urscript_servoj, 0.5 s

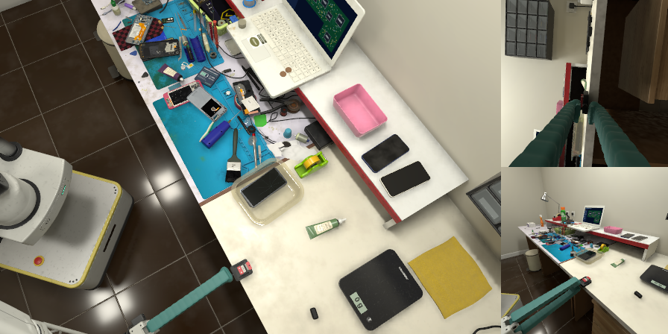R joints 30 46 117 -80 -87 109, 959 -55 8, 65 76 0, -3 2 -100, 18. Torso joints 164. Camera 1048 -115 1179, -8 35 -93, 96 27 1
servoj([0.5261, 0.7956, 2.0500, -1.4042, -1.5166, 1.9007])
rq_move(231)
set_torso([0.164])

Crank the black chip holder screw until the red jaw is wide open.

servoj([0.5191, 0.8299, 2.0659, -1.3481, -1.5950, 2.5591])
